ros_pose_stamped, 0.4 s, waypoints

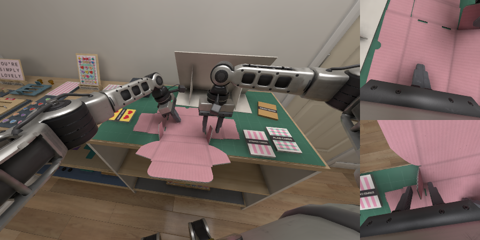R 387 -208 77, -17 5 -98, 31 95 0, 40. L 519 -106 27, -16 -42 -89, -94 34 1, 0. Base. Head -14 45. Camera 116 -18 433, 69 -17 -70, -24 -97 0
right_pose: {position: {x: 0.3874, y: -0.2080, z: 0.0766}, orientation: {x: -0.156, y: -0.984, z: -0.014, w: 0.086}}
right_gripper: {position: 0.0400}
left_pose: {position: {x: 0.5185, y: -0.1064, z: 0.0267}, orientation: {x: 0.562, y: -0.794, z: 0.127, w: 0.192}}
left_gripper: {position: 0.0000}
base: {forward: 0.0000, left: 0.0000, turn_left: 0.000}
head: {pan: -0.238, tilt: 0.786}

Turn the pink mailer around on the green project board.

right_pose: {position: {x: 0.3922, y: -0.2018, z: 0.0660}, orientation: {x: -0.157, y: -0.984, z: -0.015, w: 0.085}}
right_gripper: {position: 0.0000}
left_pose: {position: {x: 0.5182, y: -0.1070, z: 0.0087}, orientation: {x: 0.564, y: -0.795, z: 0.122, w: 0.189}}
head: {pan: -0.236, tilt: 0.785}
